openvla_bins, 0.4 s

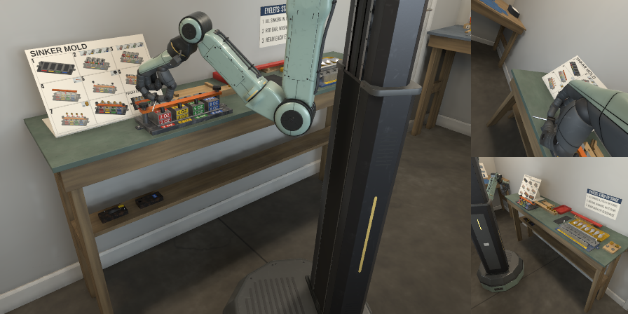R -236 -168 1119, -5 81 59, -94 -24 25, 2, tips 23 39 129, 25 67 131, 8 53 81, -13 50 73. Base. Camera 1420, -1 -87 -49

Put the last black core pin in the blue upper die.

160 97 182 169 84 95 1 128 128 128 128 128 128 128 128 125 128 129 126 128 128 128
